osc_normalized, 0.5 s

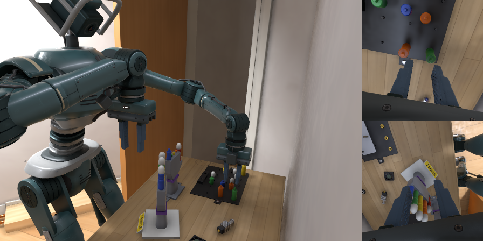R 360 -179 301, 0 0 -100, -100 -1 0, 35. L 561 134 88, -1 0 -100, 100 0 -1, 30. Base. Camera 721 -747 596, -36 88 -32, 92 38 3

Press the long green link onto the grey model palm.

[0.000, 0.000, 0.000, 0.000, 0.000, 0.000, 0.36, 0.071, 0.022, -0.063, 0.000, 0.000, 0.000, 0.46, 0.000, 0.000, 0.000]
